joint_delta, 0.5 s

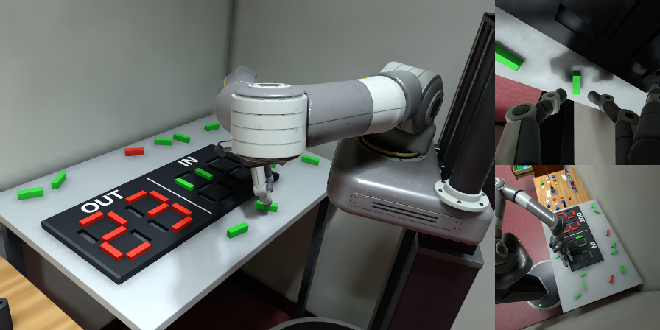R joints -65 85 -77 139 48 93 -16, 310 -53 855, -33 -10 -94, 15 -99 5, 37, tips 0 -31 176, 30 124 158, 0 29 178, -30 124 157. Torso joints 792. Camera 154 883 1439, 20 -86 -48, -95 -28 11

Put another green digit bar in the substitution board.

R501514517494520496506491t500505500i500501499m500495500r500500500
